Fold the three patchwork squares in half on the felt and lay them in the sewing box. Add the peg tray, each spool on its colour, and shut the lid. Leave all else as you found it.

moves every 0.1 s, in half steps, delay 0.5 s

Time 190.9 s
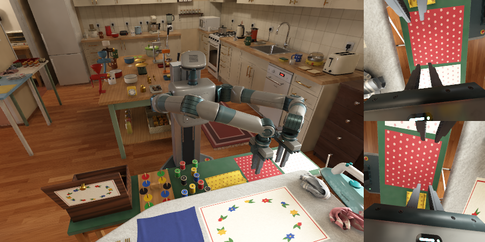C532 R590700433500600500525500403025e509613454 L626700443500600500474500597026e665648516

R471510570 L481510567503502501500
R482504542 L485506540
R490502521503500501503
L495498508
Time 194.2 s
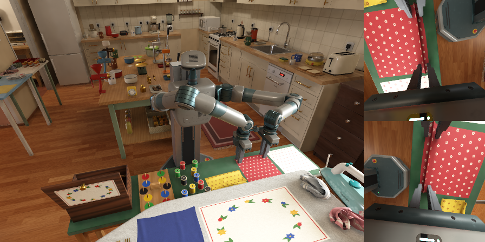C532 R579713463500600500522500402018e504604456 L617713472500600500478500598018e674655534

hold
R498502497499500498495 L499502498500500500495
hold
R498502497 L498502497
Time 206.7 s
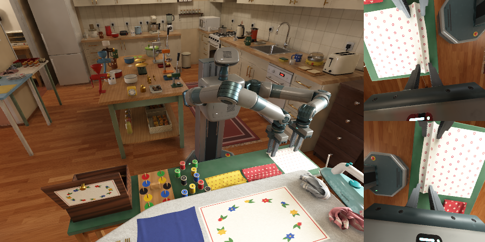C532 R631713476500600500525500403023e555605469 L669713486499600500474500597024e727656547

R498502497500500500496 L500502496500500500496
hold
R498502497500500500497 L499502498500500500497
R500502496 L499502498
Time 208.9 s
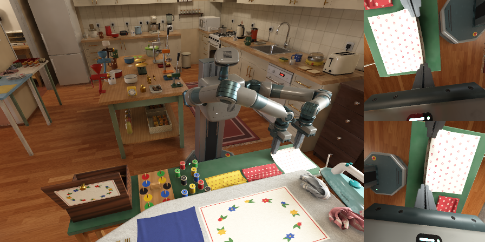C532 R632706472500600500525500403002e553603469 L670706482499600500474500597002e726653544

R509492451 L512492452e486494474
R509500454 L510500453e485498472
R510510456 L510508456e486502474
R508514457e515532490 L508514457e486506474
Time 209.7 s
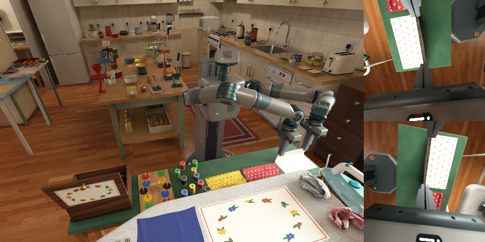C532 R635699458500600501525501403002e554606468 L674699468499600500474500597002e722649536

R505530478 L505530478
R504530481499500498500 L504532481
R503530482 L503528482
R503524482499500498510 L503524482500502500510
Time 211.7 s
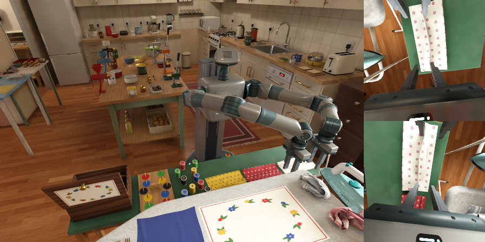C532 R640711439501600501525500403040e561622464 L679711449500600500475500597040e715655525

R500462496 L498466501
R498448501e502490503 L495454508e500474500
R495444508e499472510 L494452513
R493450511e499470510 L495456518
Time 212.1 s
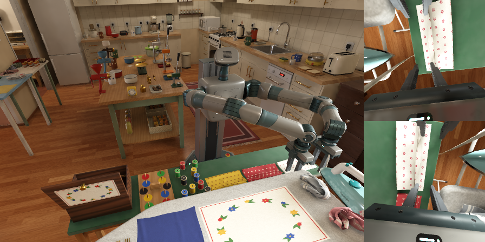C532 R641711435501600500525500403038e563625465 L680711444500600500474500597040e712654522

R490460518 L493470526
R490474533 L489480535
R486488552 L486488552
R481490564 L481492564
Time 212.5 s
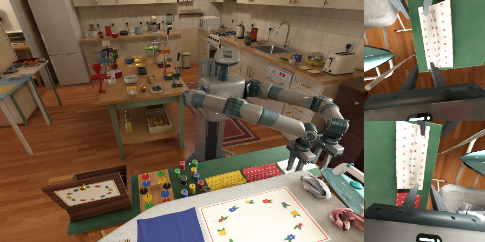C532 R642708434500600501525501403039e563624465 L680707443500600500475500597040e712652521

R480492572 L480492572
R480492572 L480494572
R482496561 L482496561
R485496547 L485498547
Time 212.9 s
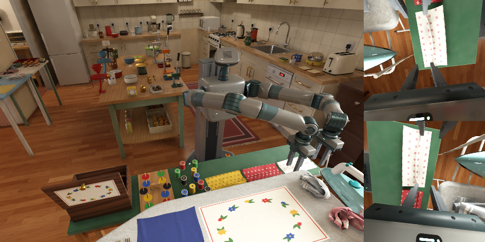C532 R641702437500600500525500403040e561618466 L679701447500600500475500597040e713649524

R490498530 L492498529
hold
R496498505
L497496502
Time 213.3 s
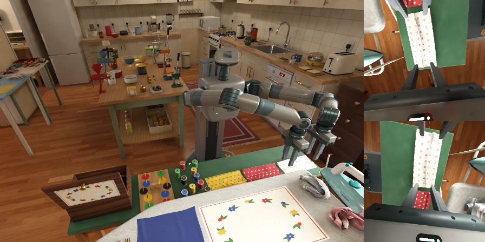C532 R638701447500600499525499403040e557611467 L677700457500600499474501597040e718649530

hold
hold
hold
R500502500502500499492 L497502499500500500492
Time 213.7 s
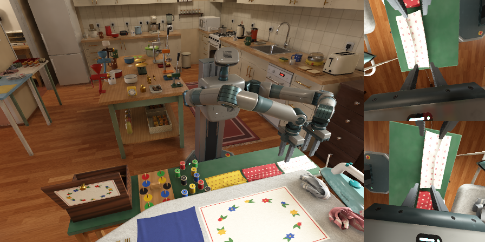C532 R636700453500600499525499403040e555609467 L675700463500600500475500597040e720650533

R503508501502500499477 L496508498500500500477
R506518498 L495518496
R510524496500500500491 L494526494500500500491
R510530494 L496530493
R509532492498500501494 L496532493500500500494
R506532491e518526498 L497530492
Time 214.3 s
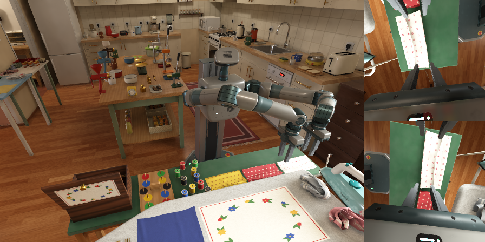C532 R636701453500600500525500403032e555609467 L675700463500600500474500597032e720650533

R502528492e513520499 L497530492
R502526492e511520498 L499526491
R501522490 L501522490
R501514487 L501512487
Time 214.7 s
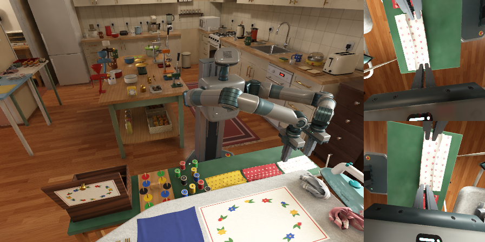C532 R638704452500600501525501403006e557612466 L674704462500600500474500597006e720652533

R501508483 L504506483
R503502479 L503502479
R504500476 L506500475
R507500474 L506500472
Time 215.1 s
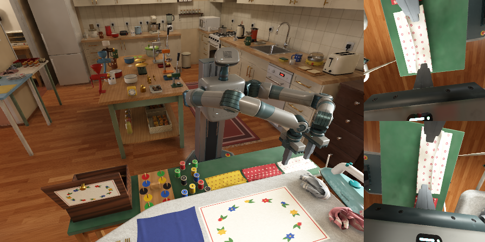C532 R639709451500600500525500403000e559615466 L674710461500600500474500597000e719654532

R506498472 L506498472e487492480
R505498471 L506498472e488492481
R506496468 L507496470e485496481
R506496468 L507496470
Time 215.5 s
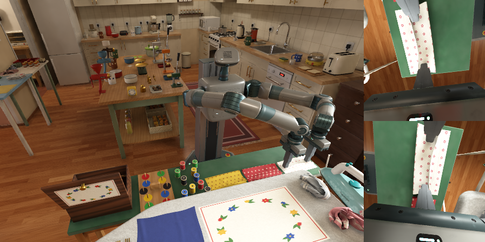C532 R640712448500600500525500403000e560617466 L675712458499600500475500597000e718655530

R507498470 L506496468
R506500475 L504498473
R504494481499500498510 L504494481500500500510
R501480490499500498507 L502480489500500500507
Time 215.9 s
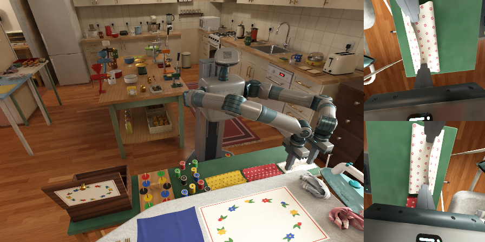C532 R641712444500600500525500403000e562621466 L677712453499600500474499597000e716655528

R498464497499500498510 L499464498497500499510
R497452502 L497450502
R495448508500500500509 L497448507499500498509
R494458516 L494458516
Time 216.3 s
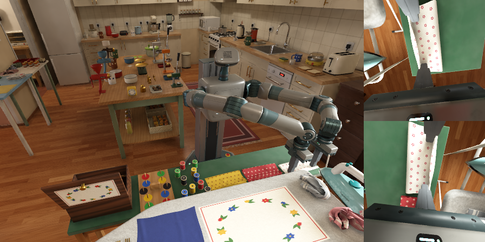C532 R643712438500600500525500403000e564623466 L678712448499600500475499597000e714654524

R491474527500500500510 L491474527500500500510
R487486544 L487486544
R484490557500500500508 L483490556500500500508
R480492565e481468503 L481492564
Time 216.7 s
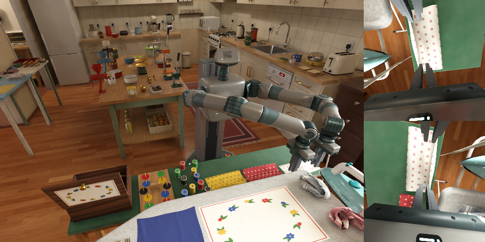C532 R643708437501600500525500403010e564622466 L678708447499600500474500597010e714652524

R480494565500500500503e480466506 L480494565500500500503e521498534
R482496557e487474506 L483496556
R486496545e490484504 L486496545
Re496494500
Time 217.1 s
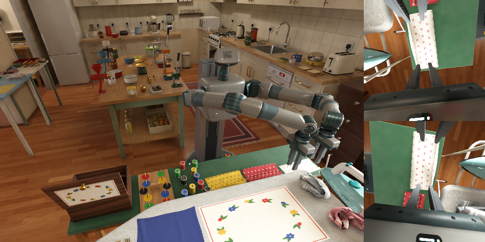C532 R642703440501600500525500403027e562617467 L677703450500600499474500597027e715650526

R494498513 L494498513
hold
hold
R497498502
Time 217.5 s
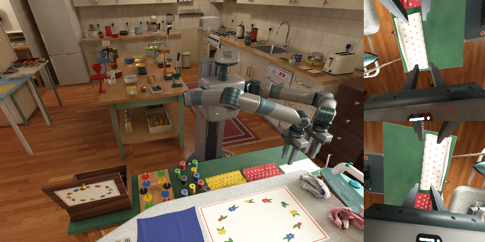C532 R639702450500600499525499403038e558611468 L675702460500600499474501597038e719650532

hold
R498498494502500499494 L500498493500500500494
R502500477 L505500478
R509504454500500500489 L513504456500500500487
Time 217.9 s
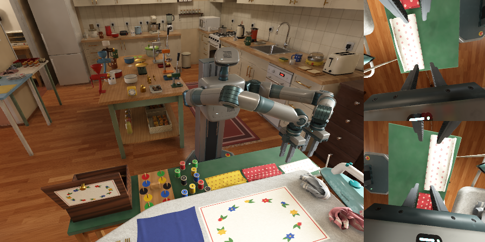C532 R638702453500600500525500403038e557609468 L674702463500600499474501597038e720650533

R513508430 L520508435
R516514421500500500493 L524512426500500500493
R514516425 L523514428
R510520441 L517520442
R508524460 L510524460
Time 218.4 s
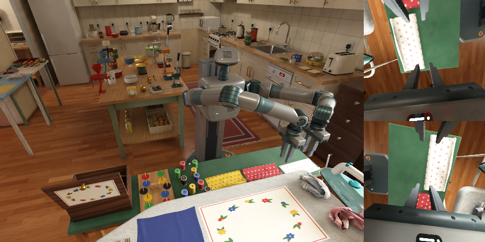C532 R639702453501600500525500403032e557610467 L674702462499600499474500597032e720650533

R504528476 L505528478499500498500
R501532487 L501530487
R500530493 L500528493
R499526498 L498524497
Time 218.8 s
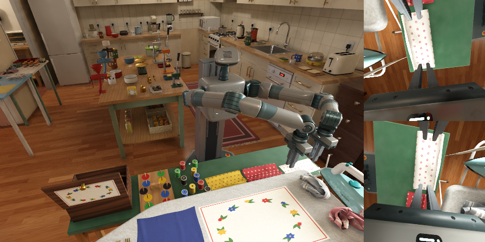C532 R641704441500600501525501403014e561618466 L678704451499600500474500597014e715651526

R498518501 L498518501
R497512502 L498512501
R497506502
L498502501
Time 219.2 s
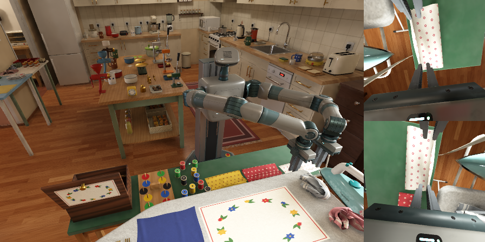C532 R643708435500600501525501403014e564624466 L680708446499600500475500597014e713653523

R498500504 L498500504
hold
R497498507500500500506 L497500507500500500506
R496498509 L496500509
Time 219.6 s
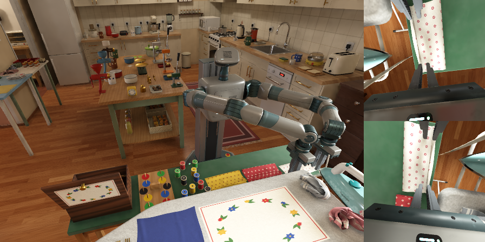C532 R643712435500600501525501403014e564626465 L680712445499600500475500597014e713655523

R495498510500500500507 L495500510500500500507
R493498511 L494500513
R493498511500500500506 L493500511500500500506
R495498510 L493500511
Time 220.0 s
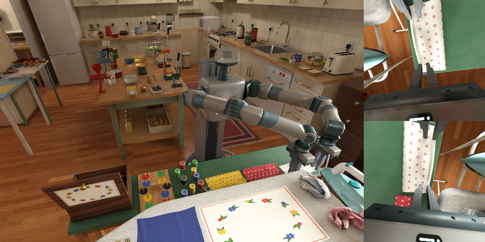C532 R643713435500600501525500403014e564626465 L680713445499600500475500597014e713655523

R496498509500500500503 L495500510500500500503
R496498509 L496500509e501498502
Le500498500
hold
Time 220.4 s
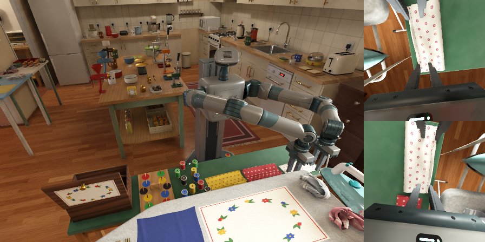C532 R642713436500600500525500403027e564625465 L679713447499600499475500597027e714656524

hold
hold
hold
R497488502 L498488504500500500503
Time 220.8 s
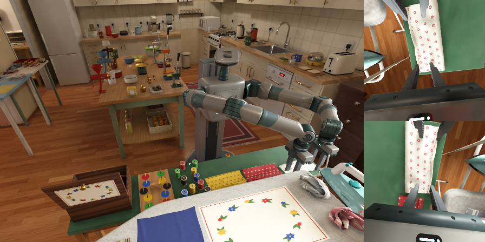C532 R642713438500600500525500403036e563625465 L679713448499600499475501597036e715656525

R498476504500500500504 L496476505500500500504
R497464507 L497464507
R496462512500500500507 L495462510500500500505
R490472525500498500500e493478507 L491472527500498500500
R485486540500496500503e487474506 L486484545502496499503e516494521
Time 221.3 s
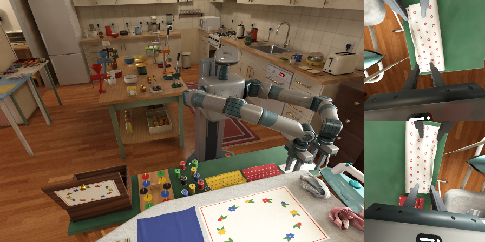C532 R642713438500600500525500403036e563624465 L679713448499600499475500597036e715655525

R483496551500494500500 L483496558502494499500
R483502551500494500500 L481502559500494500500
R489516538 L486514545
R492528521 L492526524
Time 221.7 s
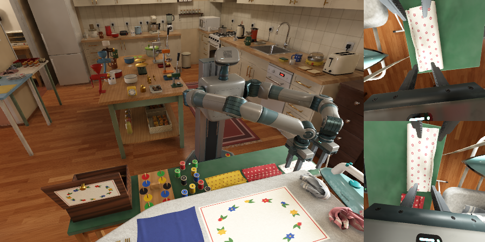C532 R642709439500600500525500403045e562622465 L679709449499600499475500597045e715653526

R495530508 L496528509
R497524502 L497524502
R498514501 L496514500
R498508504 L497508502
